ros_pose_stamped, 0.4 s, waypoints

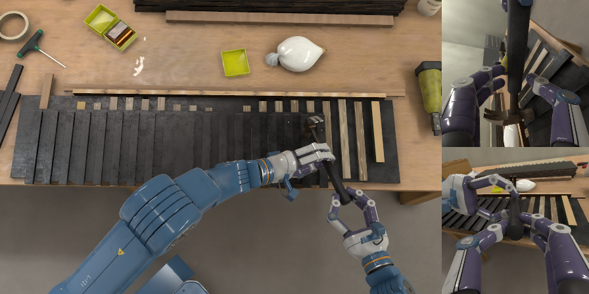R 681 15 127, 44 84 -31, 87 -48 -9, 13, tips 0 -17 145, 12 13 146, -12 13 146. L 718 108 108, 83 -46 -30, -36 -4 -93, 32, tips 0 25 145, 12 -24 147, -12 -24 147. Camera 362 89 1136, 19 20 -96, 72 -70 0
right_pose: {position: {x: 0.6813, y: 0.0146, z: 0.1268}, orientation: {x: -0.711, y: -0.388, z: -0.486, w: 0.327}}
right_gripper: {position: 0.0127}
right_thumb: {thumb_x: 0.0000, thumb_y: -0.0171, thumb_z: 0.1445}
right_index: {index_x: 0.0115, index_y: 0.0128, index_z: 0.1458}
right_middle: {middle_x: -0.0115, middle_y: 0.0126, middle_z: 0.1464}
left_pose: {position: {x: 0.7183, y: 0.1078, z: 0.1079}, orientation: {x: -0.479, y: 0.648, z: -0.539, w: 0.245}}
left_gripper: {position: 0.0321}
left_thumb: {thumb_x: 0.0000, thumb_y: 0.0254, thumb_z: 0.1452}
left_index: {index_x: 0.0115, index_y: -0.0237, index_z: 0.1468}
left_middle: {middle_x: -0.0115, middle_y: -0.0239, middle_z: 0.1465}

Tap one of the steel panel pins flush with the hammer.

right_pose: {position: {x: 0.6817, y: 0.0148, z: 0.1267}, orientation: {x: -0.711, y: -0.387, z: -0.488, w: 0.327}}
right_gripper: {position: 0.0000}
right_thumb: {thumb_x: 0.0000, thumb_y: 0.0045, thumb_z: 0.1350}
right_index: {index_x: 0.0115, index_y: -0.0088, index_z: 0.1355}
right_middle: {middle_x: -0.0115, middle_y: -0.0043, middle_z: 0.1389}
left_pose: {position: {x: 0.7159, y: 0.0939, z: 0.1099}, orientation: {x: -0.480, y: 0.646, z: -0.539, w: 0.248}}
left_gripper: {position: 0.0320}
left_thumb: {thumb_x: 0.0000, thumb_y: 0.0260, thumb_z: 0.1451}
left_index: {index_x: 0.0115, index_y: -0.0245, index_z: 0.1469}
left_middle: {middle_x: -0.0115, middle_y: -0.0240, middle_z: 0.1465}
